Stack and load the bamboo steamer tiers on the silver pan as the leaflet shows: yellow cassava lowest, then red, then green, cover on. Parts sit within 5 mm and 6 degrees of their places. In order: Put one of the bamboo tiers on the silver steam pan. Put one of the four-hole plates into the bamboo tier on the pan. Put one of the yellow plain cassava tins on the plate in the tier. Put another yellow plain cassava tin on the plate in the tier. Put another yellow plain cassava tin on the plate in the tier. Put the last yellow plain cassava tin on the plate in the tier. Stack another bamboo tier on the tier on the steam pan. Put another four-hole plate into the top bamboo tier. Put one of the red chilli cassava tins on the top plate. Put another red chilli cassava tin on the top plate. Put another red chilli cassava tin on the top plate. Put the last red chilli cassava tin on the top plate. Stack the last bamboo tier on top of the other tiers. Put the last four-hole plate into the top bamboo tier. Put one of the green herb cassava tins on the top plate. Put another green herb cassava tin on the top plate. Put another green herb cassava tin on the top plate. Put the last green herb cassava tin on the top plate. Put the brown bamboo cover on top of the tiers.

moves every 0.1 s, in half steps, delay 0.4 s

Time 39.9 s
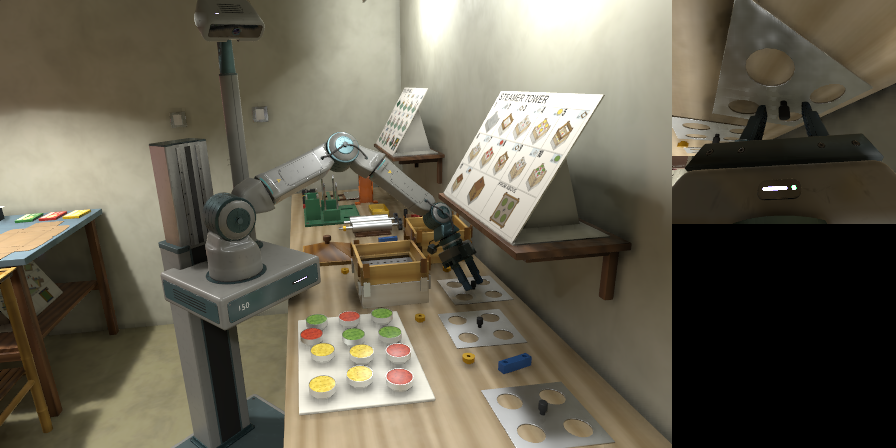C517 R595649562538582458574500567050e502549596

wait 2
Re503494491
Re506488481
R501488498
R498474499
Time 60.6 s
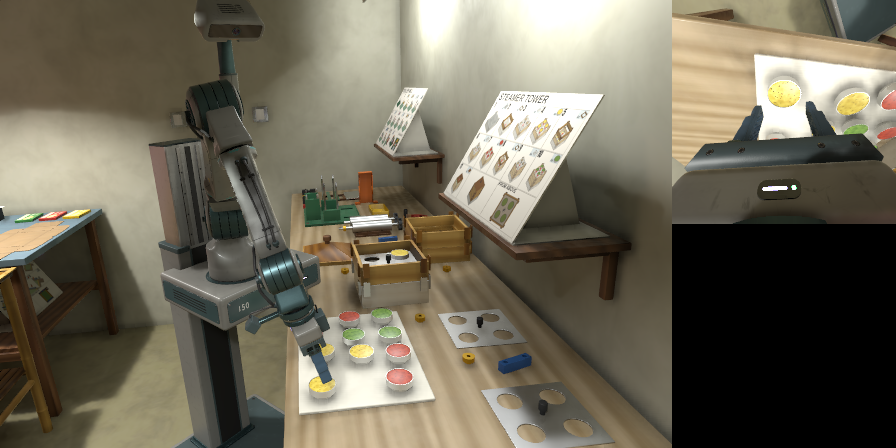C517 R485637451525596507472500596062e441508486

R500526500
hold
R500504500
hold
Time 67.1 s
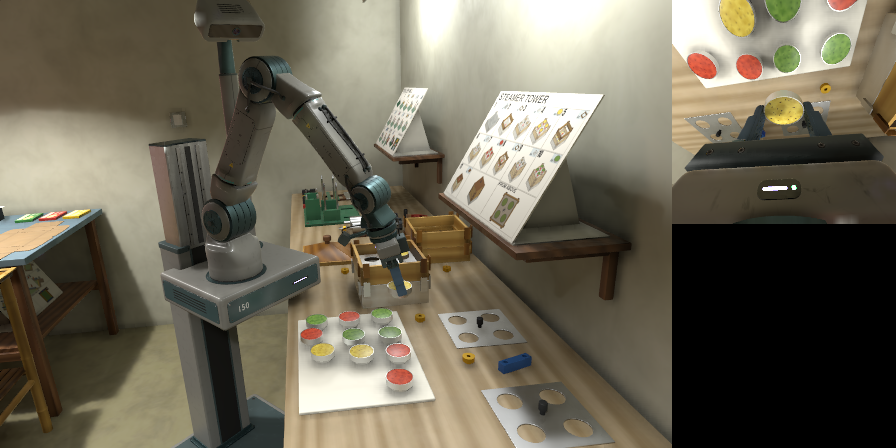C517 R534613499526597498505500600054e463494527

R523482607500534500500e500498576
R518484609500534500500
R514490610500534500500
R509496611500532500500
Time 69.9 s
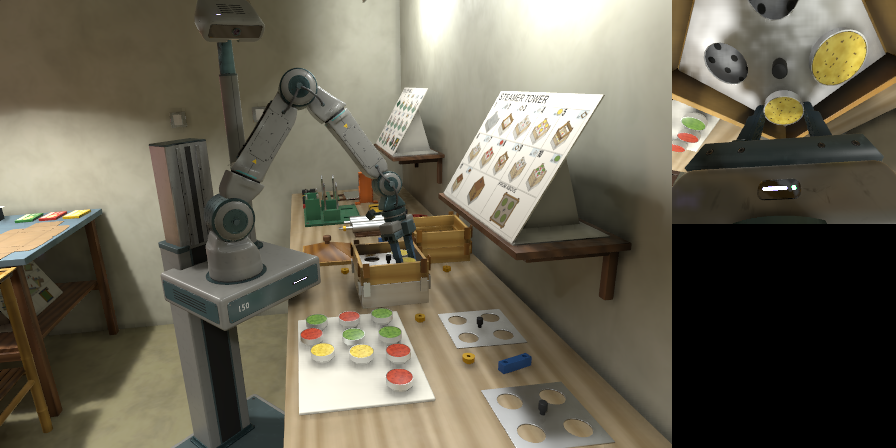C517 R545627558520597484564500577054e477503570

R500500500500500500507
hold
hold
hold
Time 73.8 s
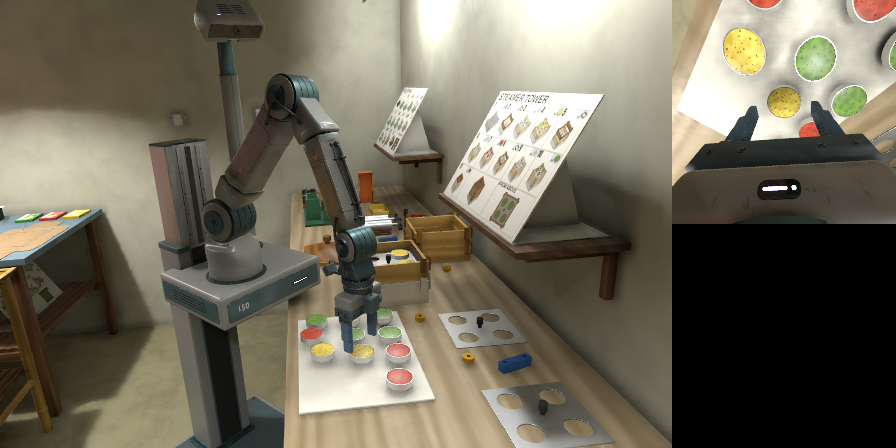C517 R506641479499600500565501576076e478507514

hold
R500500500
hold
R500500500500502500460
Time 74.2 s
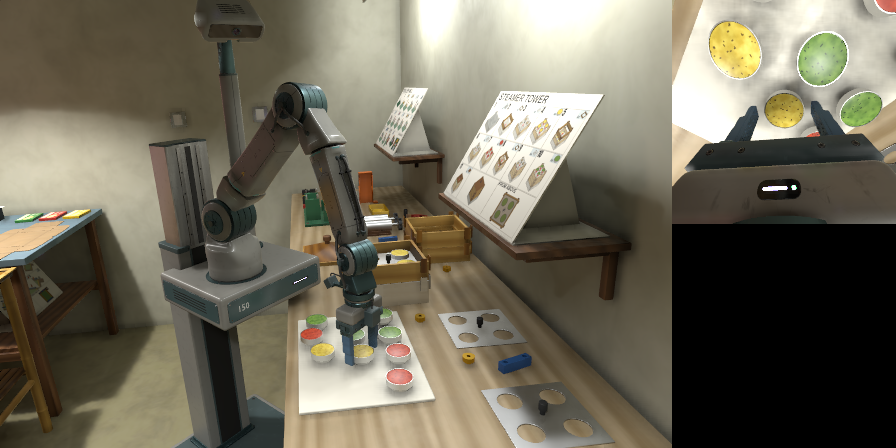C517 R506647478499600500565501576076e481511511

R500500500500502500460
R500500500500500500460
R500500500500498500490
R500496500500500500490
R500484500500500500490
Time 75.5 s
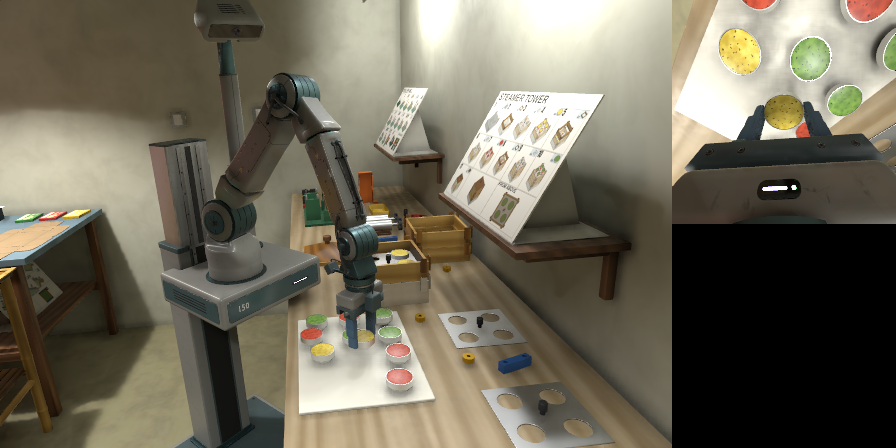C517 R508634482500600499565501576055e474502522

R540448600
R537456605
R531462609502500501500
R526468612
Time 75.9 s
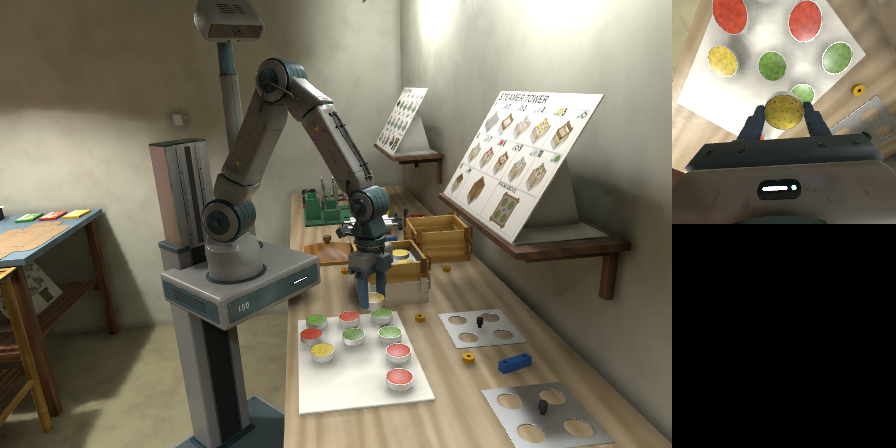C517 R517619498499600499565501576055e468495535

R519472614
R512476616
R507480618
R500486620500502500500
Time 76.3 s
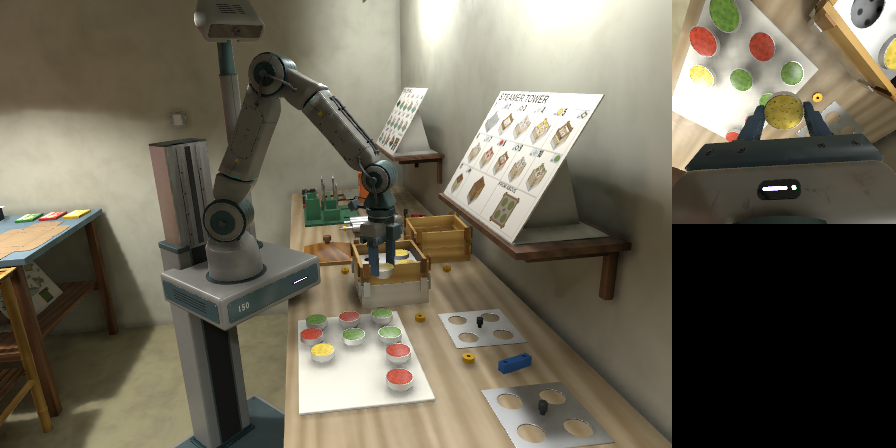C517 R524610519499600499566501575055e463492544

R494492620
R486500618
R480508616502500501500
R476522610
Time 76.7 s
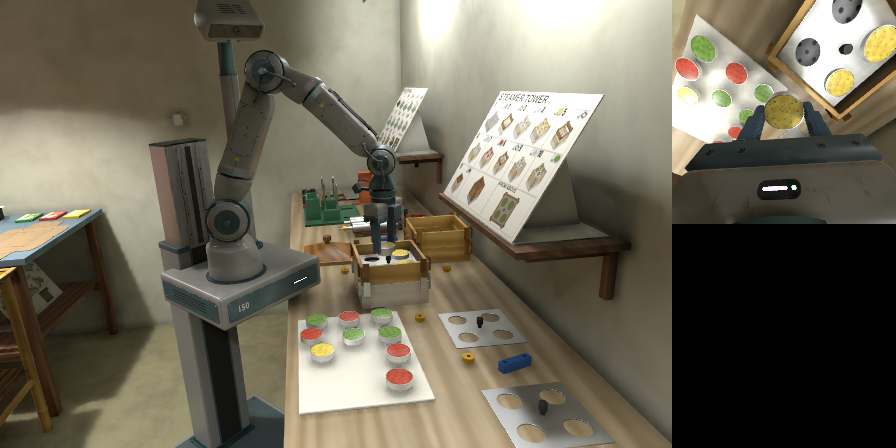C517 R527605543500600499566501575055e459490551

R473538599
R480558567e527516540
R489566532
R497556508
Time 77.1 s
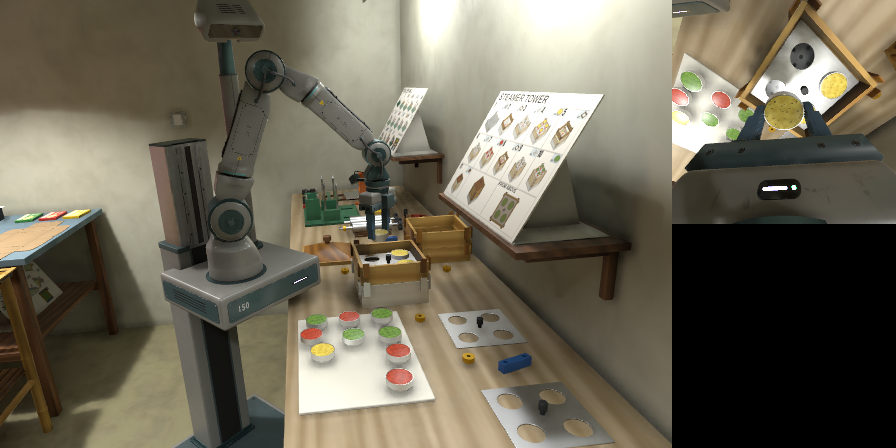C517 R525606567499600499567501575055e458491558

R500538500
R500518500
R500506500
hold
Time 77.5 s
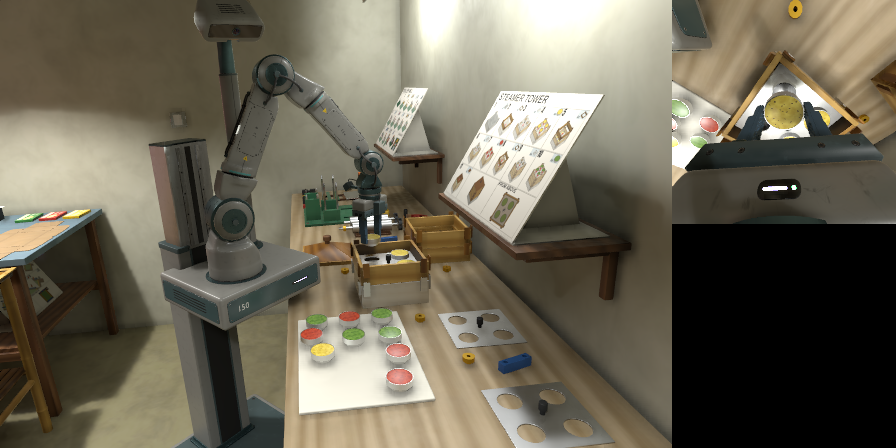C517 R521617579499600499567501575055e465494564

hold
hold
hold
hold
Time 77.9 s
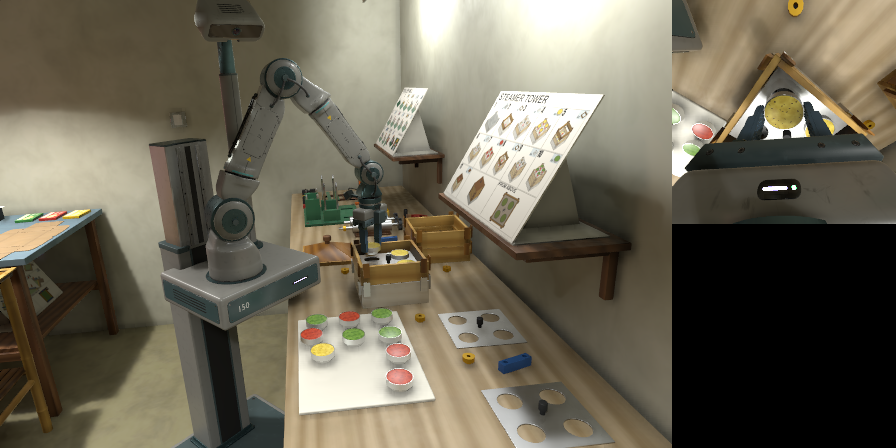C517 R521621579499600500567501575055e466495565

R498510499
R499522497
R499530497
R501530498
R500526500
R498520499
hold
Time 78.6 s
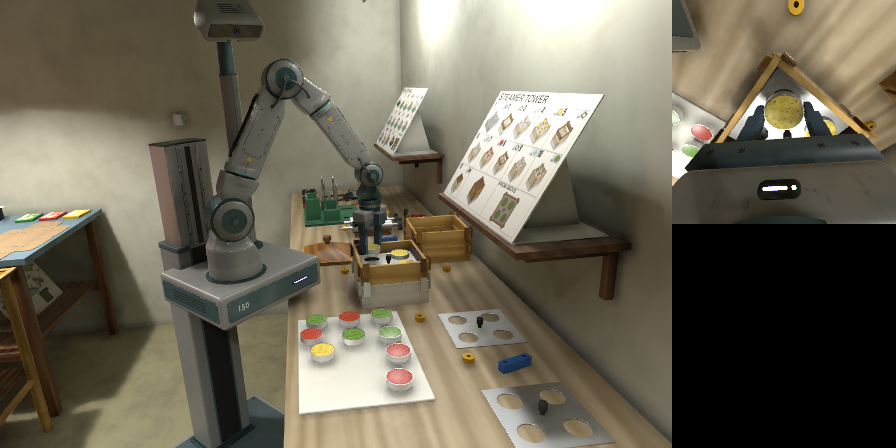C517 R521624578499600500567501575055e469496566

hold
R500500500
hold
R500500500500500500510
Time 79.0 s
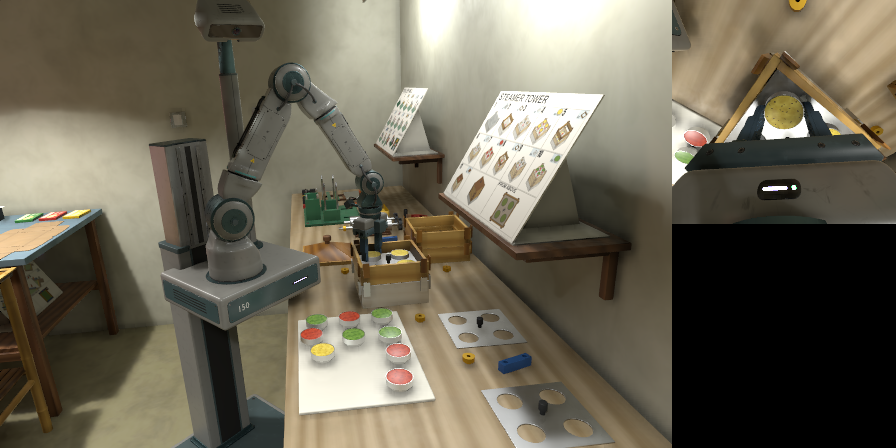C517 R521629578499600500567501575055e471498567

R500500500499500502507
hold
hold
hold
hold
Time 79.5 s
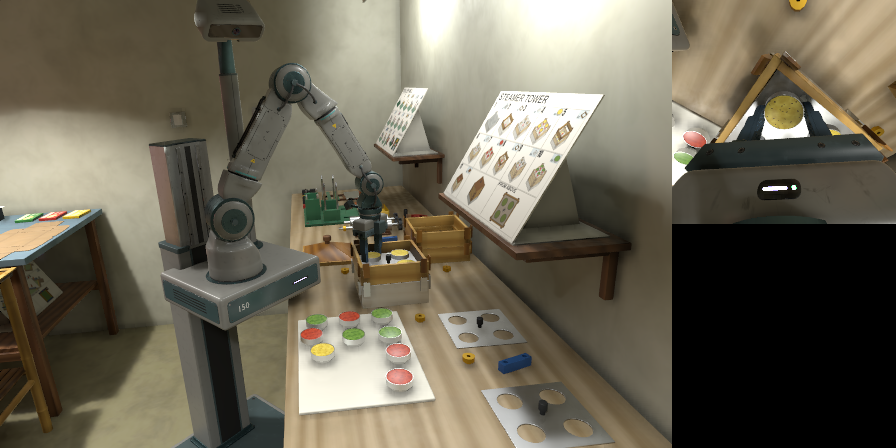C517 R521629578499600500567501575065e472498567

hold
hold
hold
R500484500
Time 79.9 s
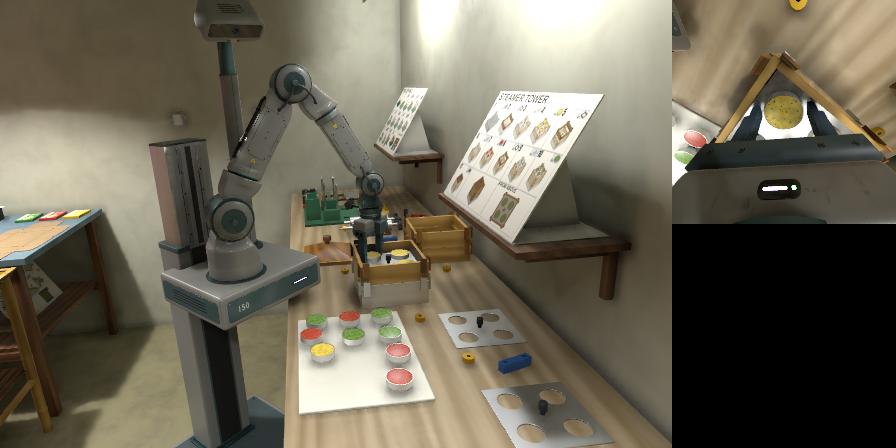C517 R521629578499600499567501575063e472498567

R500466500
R500444500
R502432494
R515428469
R527432437
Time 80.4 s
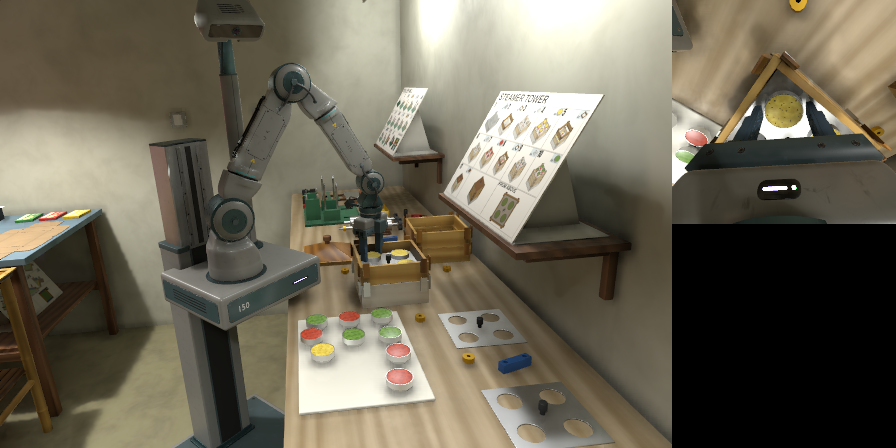C517 R521626579499600499567501575062e470497566

R536452411
R539472397
R532488391500500500500
R527494387
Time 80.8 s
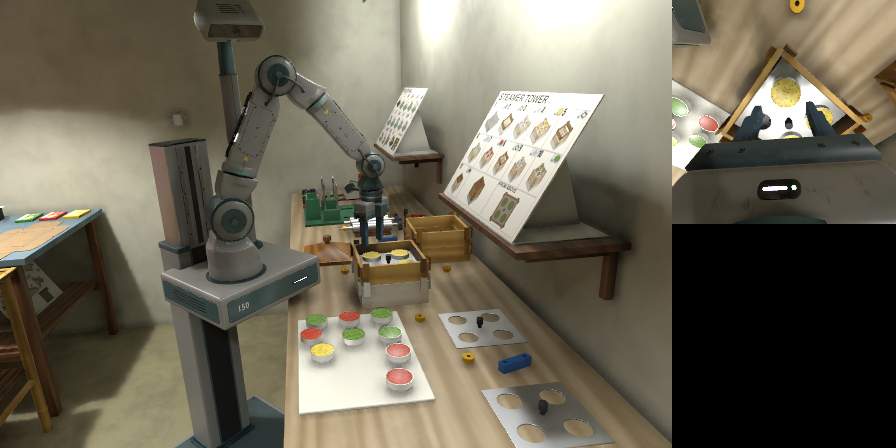C517 R524612573499600499567501575062e462492561

R517502386
R509506385
R498512386
R485514386501498498500
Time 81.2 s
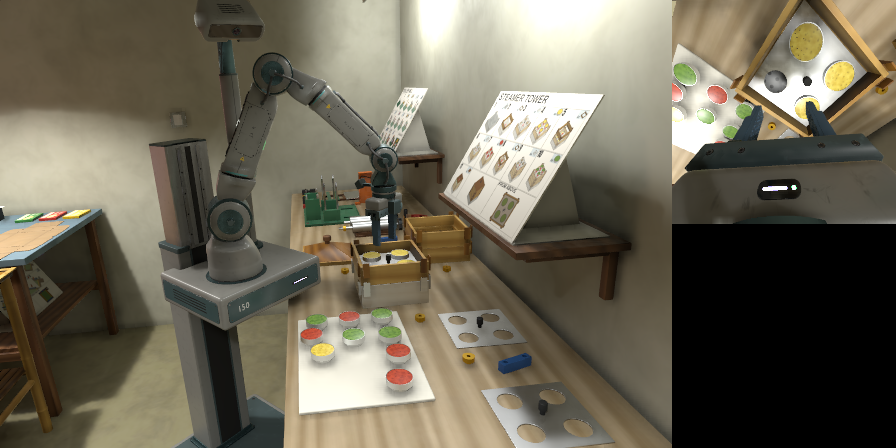C517 R530608551499600500567501575062e464492553

R472520389
R460522394
R449526401
R441528406498500499500
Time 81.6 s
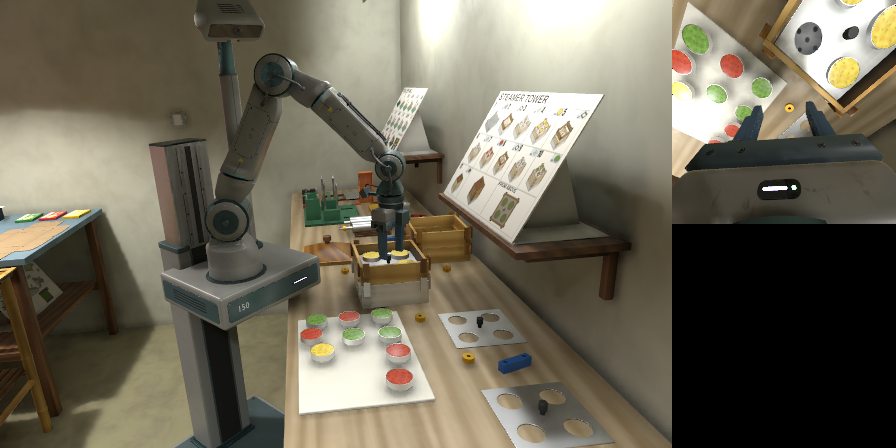C517 R530610528499600500566501575062e467493545

R430530413
R421532421
R417536428
R412540435
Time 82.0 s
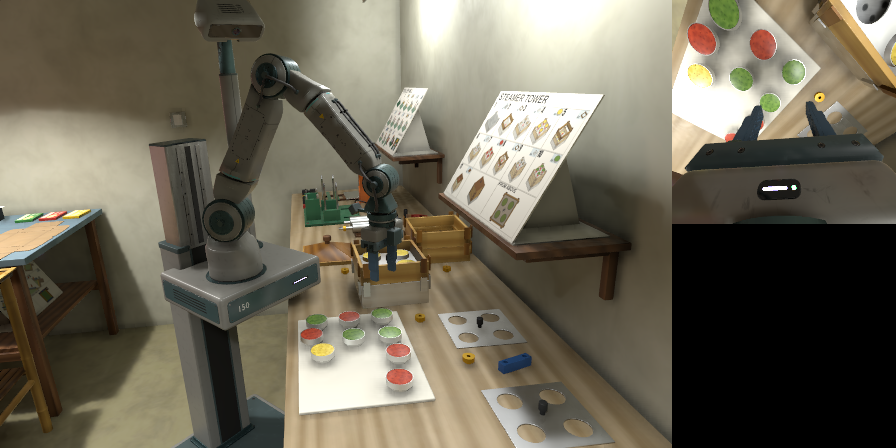C517 R520615507500600500566500575062e466494537

R410544442
R410546449e497508459
R420550456
R433550467
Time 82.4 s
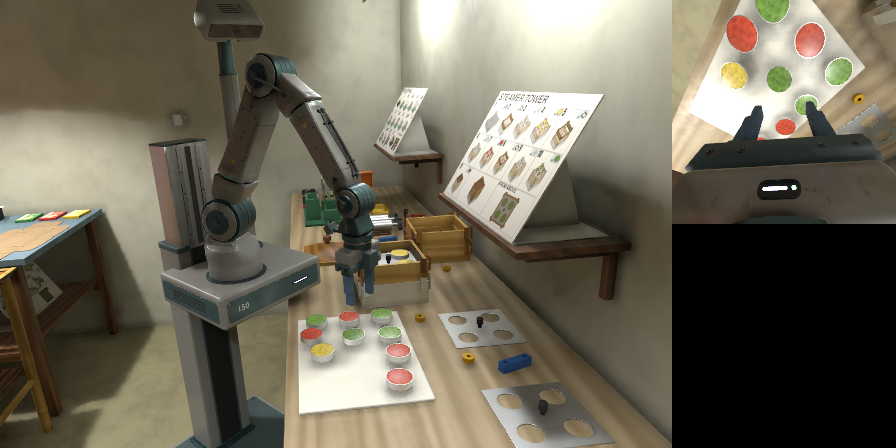C517 R503622492500600500566500575062e464494529

R456544479
R478534491
R492518497
hold
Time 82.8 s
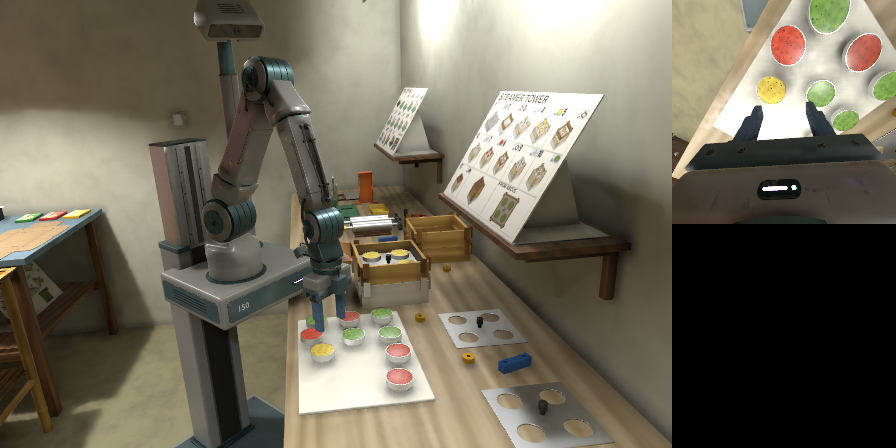C517 R487632483500600500566500575062e464497519

R500500500
hold
hold
R499510502500498500514
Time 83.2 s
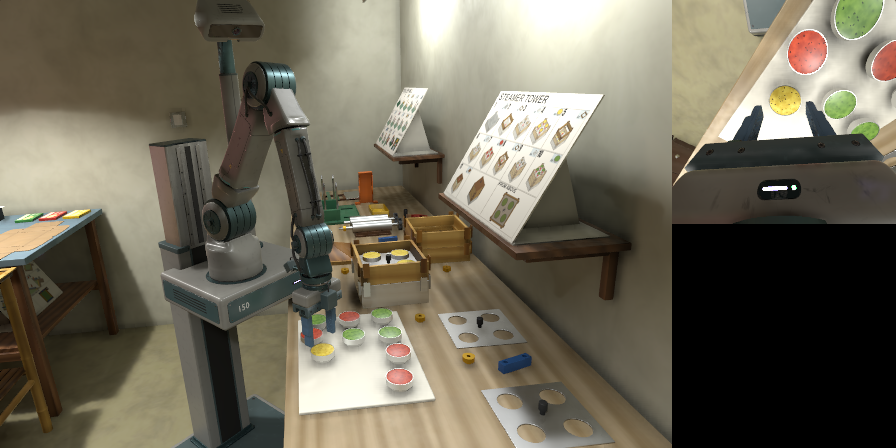C517 R483637482500600500566500575062e465499515

R501522503
R501538503501498498500
R502546501
R500540500
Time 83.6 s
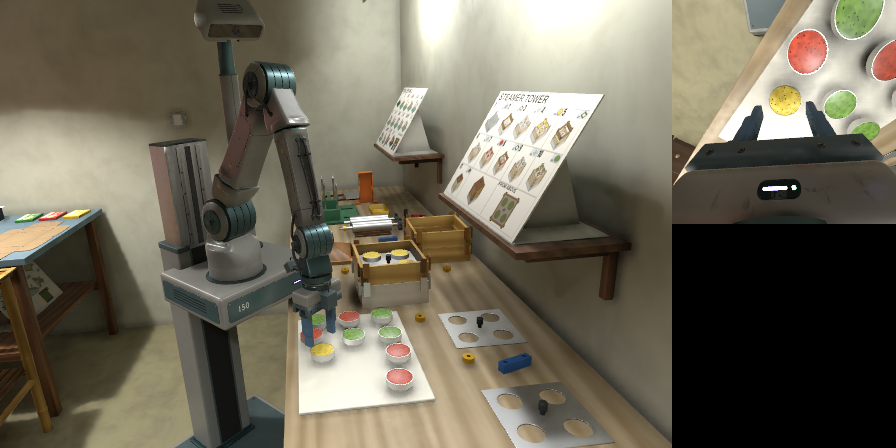C517 R484638482500600500565500576076e465499515

R501526498
R500510500
hold
R500500500
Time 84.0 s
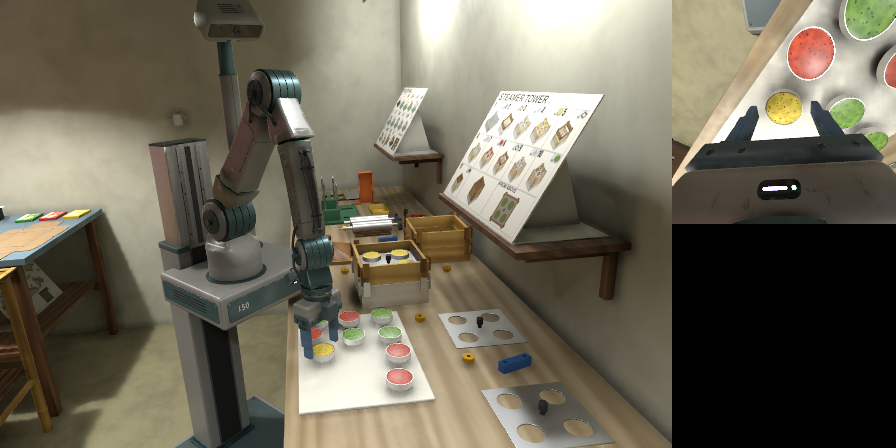C517 R484646483500600500565500576076e469504508

hold
R500500500500500500460
R500500500500500500460
R500500500500500500460
R500500500500500500490
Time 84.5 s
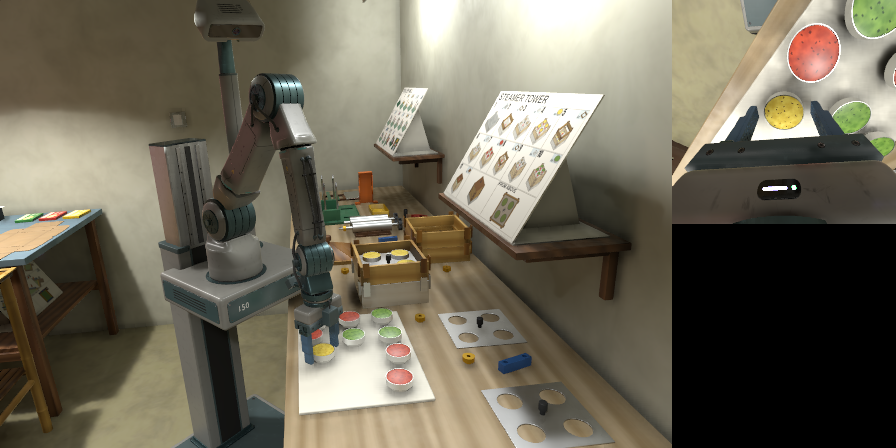C517 R484647483500600500565500576076e469505507

R500498500500500500490
R500486500500500500490
R501470503
R512446508
R525430519
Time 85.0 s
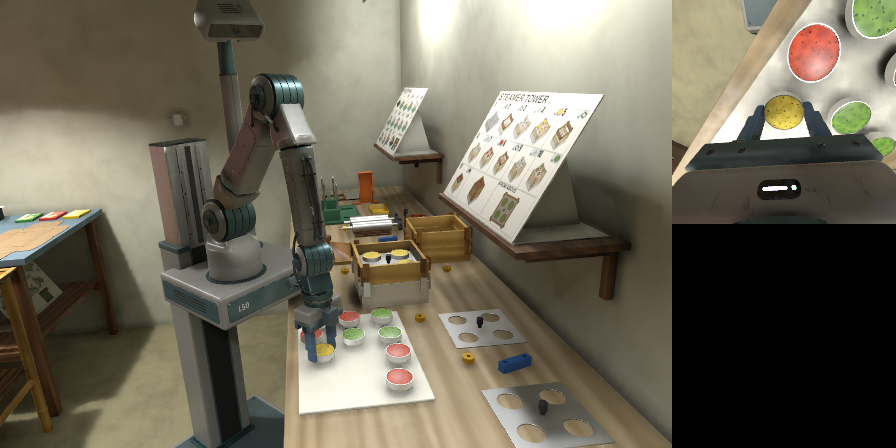C517 R484647483500600500565500576054e469505507

R546422534
R560426547
R570432557
R571440564500498500500
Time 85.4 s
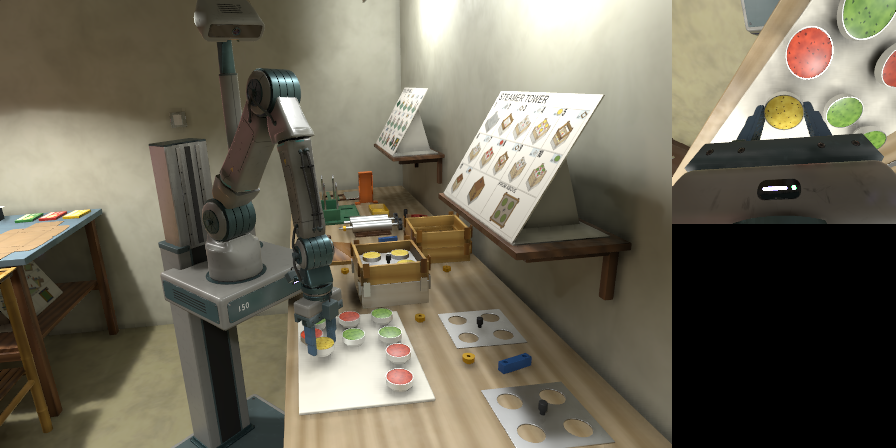C517 R485639483501600500565500576054e466499516

R571446572
R567448577
R561452583
R557458589
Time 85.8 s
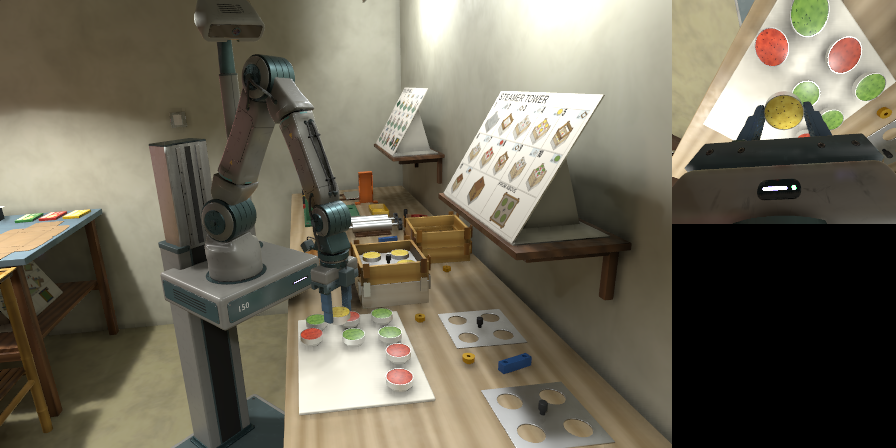C517 R498625493500600500565500576054e462493531

R551462595502498501500
R544466601
R535470604
R527476608
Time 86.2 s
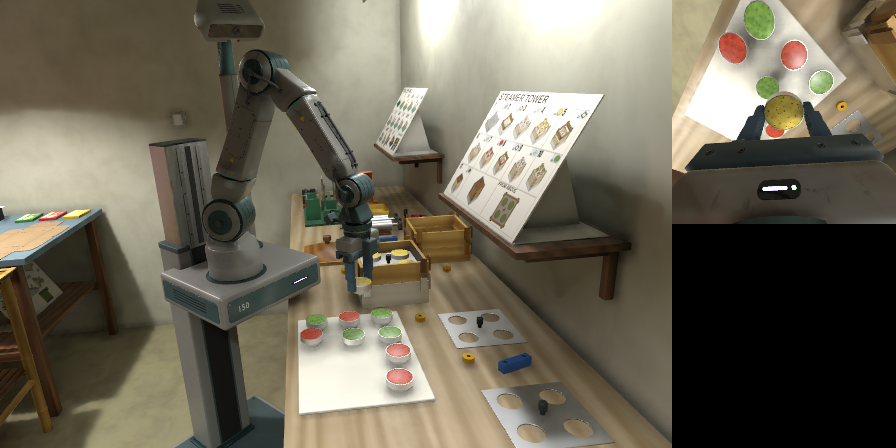C517 R511615509500600499564500577054e459490540

R520486610
R514496610500498500500
R507514606
R502532596e520510536
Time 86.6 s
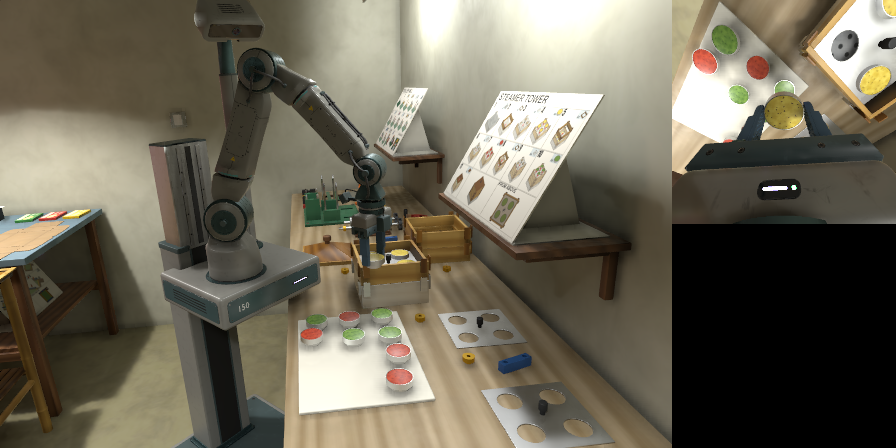C517 R520608530500600500564500577054e457489546

R499552561e534516530
R497560527e542518520
R499552504
R500536500
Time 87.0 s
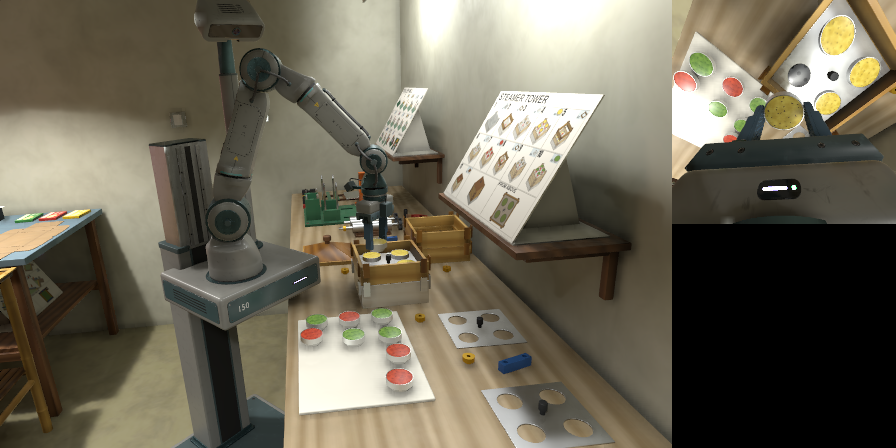C517 R523608552500600499563500578054e459490553

R500518500
hold
hold
hold
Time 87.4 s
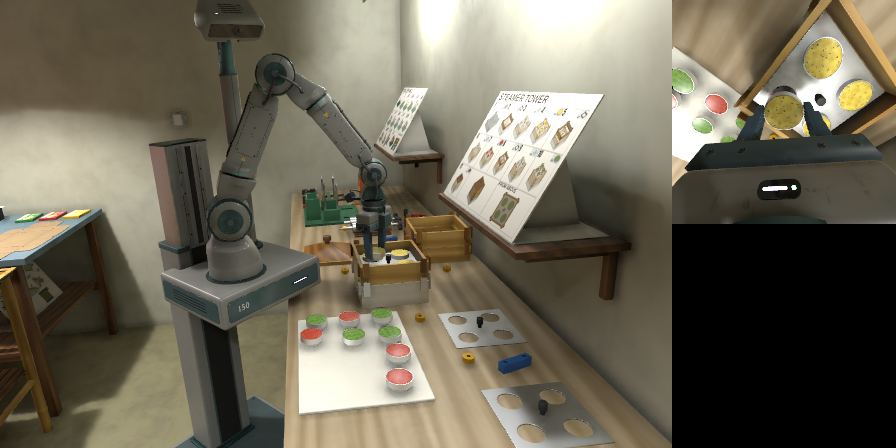C517 R523619557500600500563500578054e466494556

hold
hold
hold
R498510499
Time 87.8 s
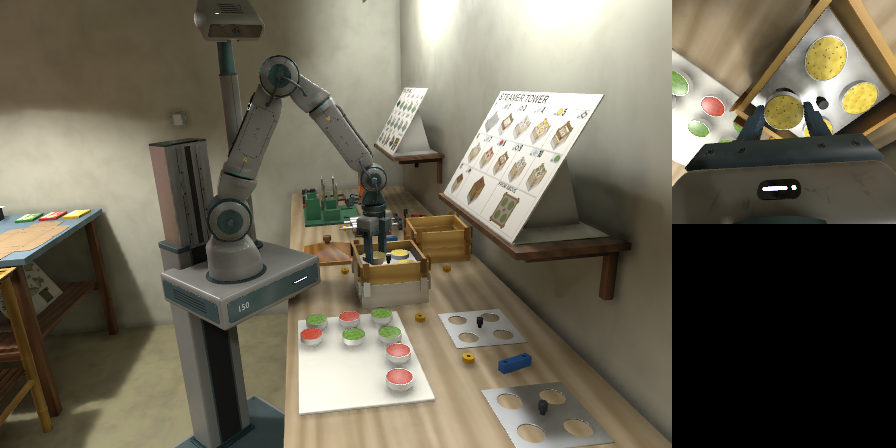C517 R523621557500600500563500578054e467494556

R499524497501500498500
R501532498
R500532500
R499526502
R500518500
R500508500
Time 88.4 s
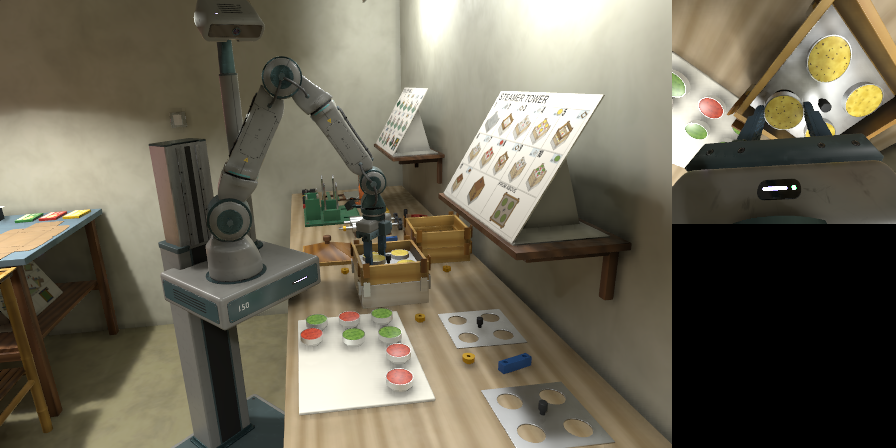C517 R523625557501600500563499578054e469495556

hold
hold
hold
R500500500500500500510
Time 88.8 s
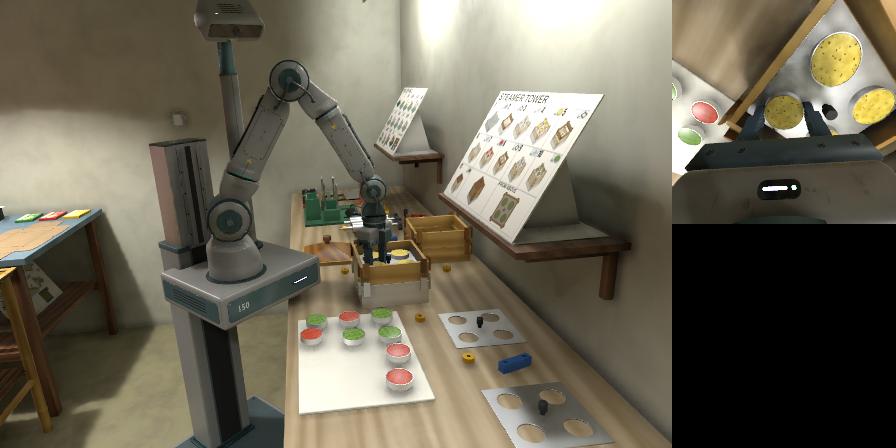C517 R523629557501600500563499578054e473497556

R500500500500500500507
hold
hold
hold
hold
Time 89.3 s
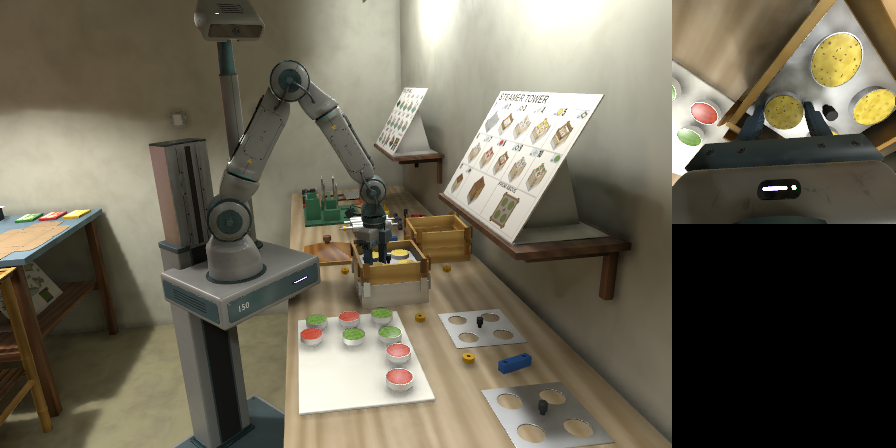C517 R523629557501600500563499578061e473497557

R500484500
R500464500
R498442499
R503428503
R521416520500494500500
R541416541500486500500
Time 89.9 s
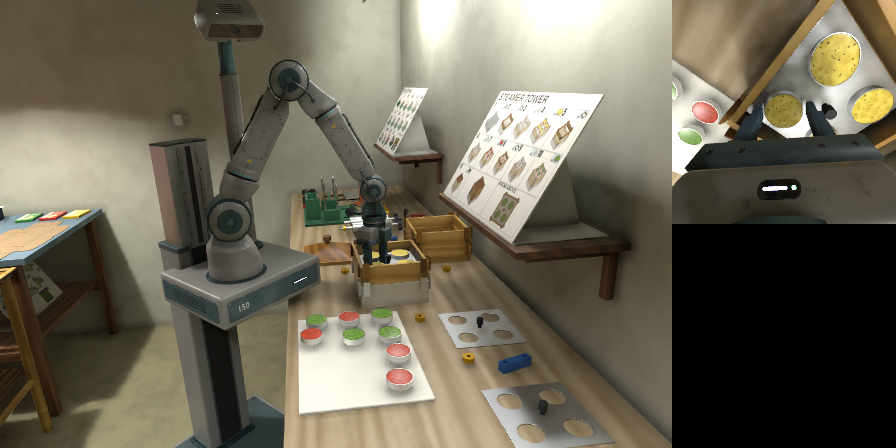C517 R523626557501600500563499578061e470496556

R561430563498480499500
R572450575499476497500
R580468583499474497500
R582478584499472497500
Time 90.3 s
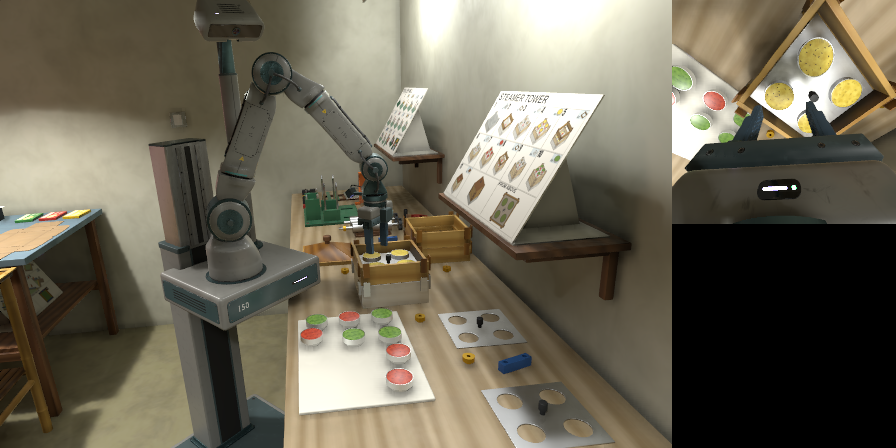C517 R527610561501600500560499580061e461491555

R583486587499472497500
R583492587499472496500
R583498585499472496500
R583502585499472496500
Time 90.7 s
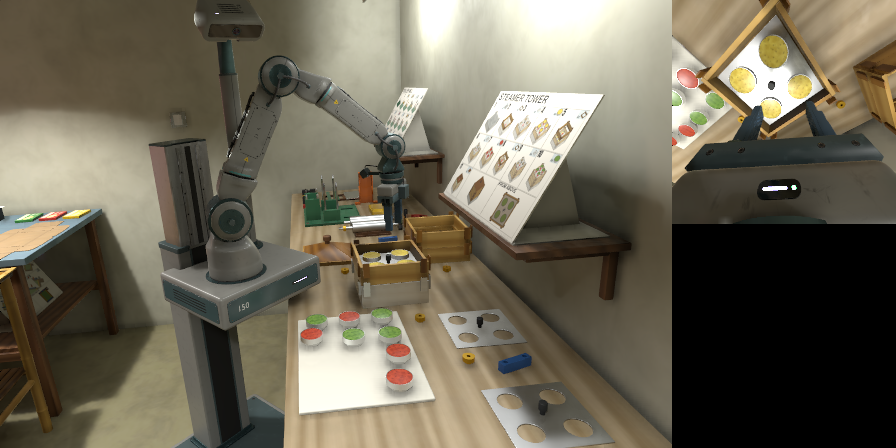C517 R542601577503600499544500590061e468495561

R583510585499472496500
R583516585499472496500e564572549
R582524584499472496500
R578532581499474496500
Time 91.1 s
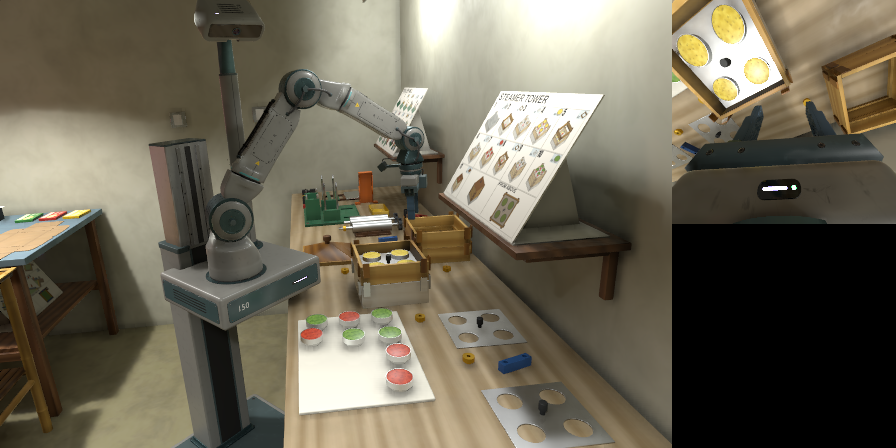C517 R560601594505600499526500597061e481505568

R570544570501478496500
R556552554501482496500
R535548535501488496500
R515536518
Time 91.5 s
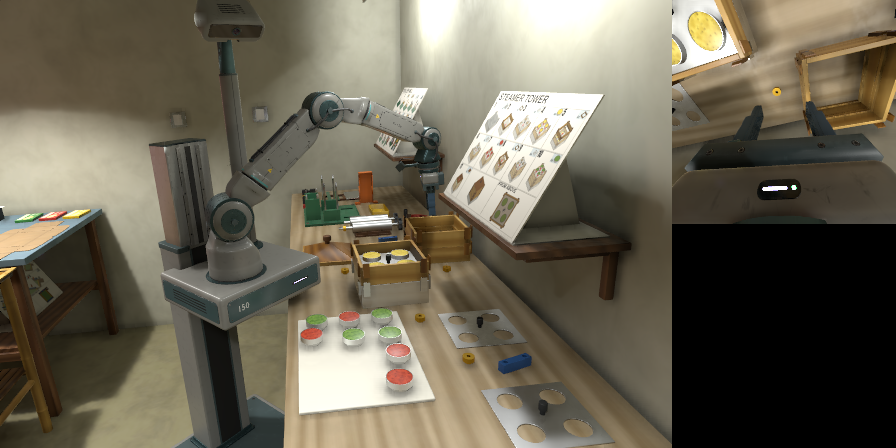C517 R576605611507600499506501600061e495522578

R503518503
R501506498
hold
hold
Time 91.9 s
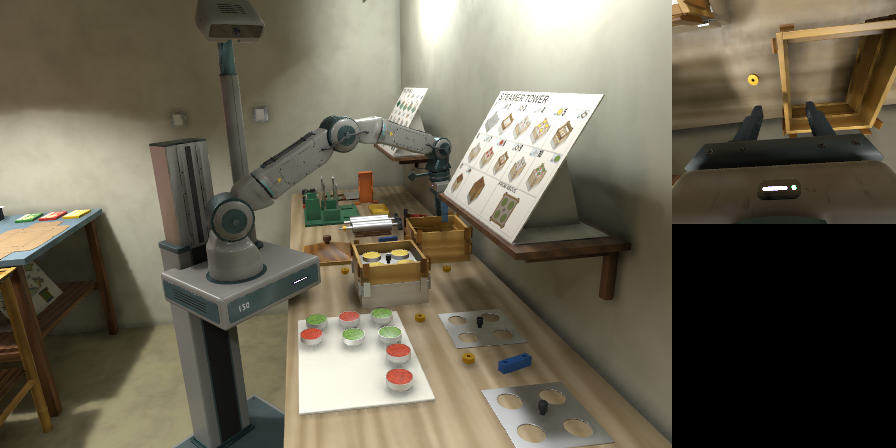C517 R585615619508600500497500600061e502535583

R500500500
hold
hold
R500510500500500500479
R500524500
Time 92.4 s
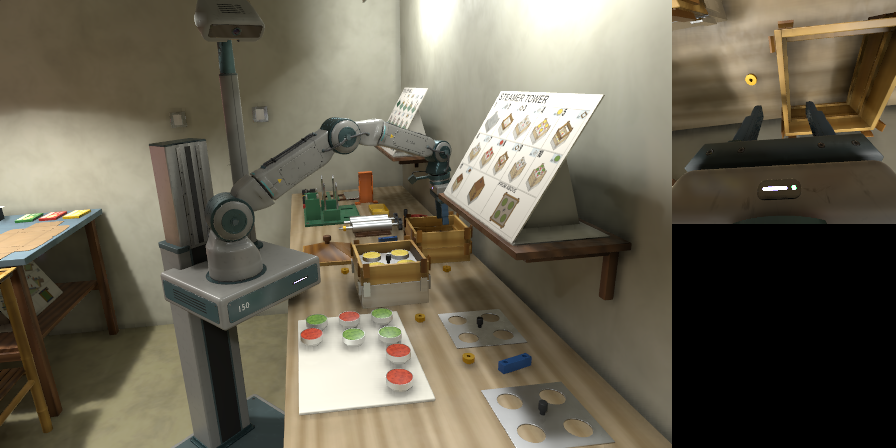C517 R585615619509600500497500600061e502535583

R498544499
R498556499
R500558500
R501552498
R501538498
R500524500
